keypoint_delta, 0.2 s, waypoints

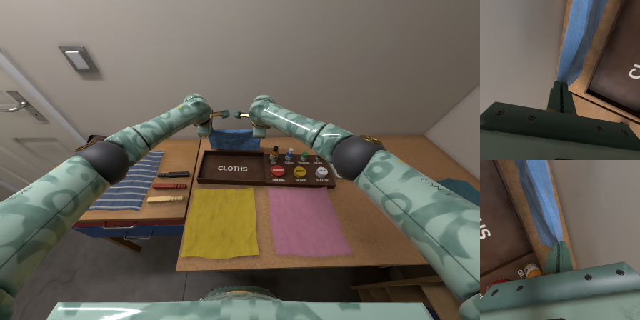R 77 450 567, 3 83 56, 3 -56 83, 2. L -133 451 577, 2 84 55, -5 55 -83, 2. Base. Head 0 49. Camera 592, 0 75 66, 100 0 0

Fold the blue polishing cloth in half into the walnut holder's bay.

R500500500500502496500497504 L500500500500503496500498504 B500500500
